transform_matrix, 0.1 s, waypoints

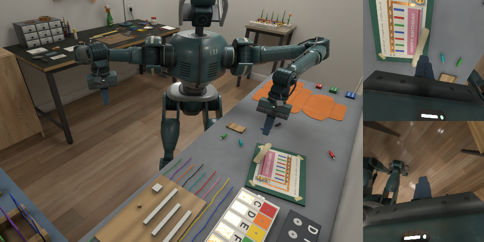R 305 -399 134, 0 0 -100, 34 -94 0, 0. L 465 231 100, 19 -13 -97, -55 -83 1, 0. Base. Camera 1166 -132 635, -82 5 -57, 4 100 3
right matrix: 0.940 0.342 -0.005 0.305 0.342 -0.940 -0.001 -0.399 -0.005 0.000 -1.000 0.134; gripper: 0.000
left matrix: 0.812 -0.551 0.191 0.465 -0.534 -0.834 -0.135 0.231 0.234 0.007 -0.972 0.100; gripper: 0.000
base: 0.000 0.000 0.000

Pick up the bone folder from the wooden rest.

right matrix: 0.938 0.347 0.000 0.306 0.347 -0.938 0.001 -0.398 0.000 -0.001 -1.000 0.134
left matrix: 0.811 -0.554 0.190 0.465 -0.537 -0.833 -0.134 0.231 0.233 0.007 -0.972 0.090; gripper: 0.040
